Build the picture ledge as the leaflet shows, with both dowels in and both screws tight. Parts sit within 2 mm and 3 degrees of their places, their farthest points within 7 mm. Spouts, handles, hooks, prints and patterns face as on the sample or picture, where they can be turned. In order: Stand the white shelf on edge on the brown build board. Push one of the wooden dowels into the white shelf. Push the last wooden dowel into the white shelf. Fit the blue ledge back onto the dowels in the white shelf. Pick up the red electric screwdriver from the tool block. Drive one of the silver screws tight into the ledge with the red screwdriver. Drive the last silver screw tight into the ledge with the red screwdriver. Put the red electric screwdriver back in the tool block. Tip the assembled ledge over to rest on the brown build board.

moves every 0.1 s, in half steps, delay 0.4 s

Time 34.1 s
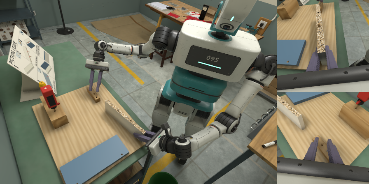C545 R452673413492571430401500511030e524645490 L517681353439558554567500575018e621651356

hold
hold
hold
hold
hold
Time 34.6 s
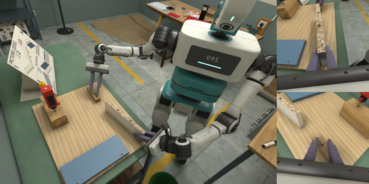C545 R452677412492571430401500512030e525646489 L517681353439558554567500575018e621651356

hold
R500492500
R502480501
R505464497500496500500e487494502
R509450490500490500500e477490502
R520442481501480498500
R533440474501472498500
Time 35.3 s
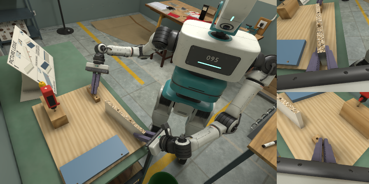C545 R452677412492571430401500512006e524646489 L517681353439558554567500575018e621651356

R541448466500466500500
R547458460498462499500
R553474453498460499500
R559488448500462500500
R562496445500462500500
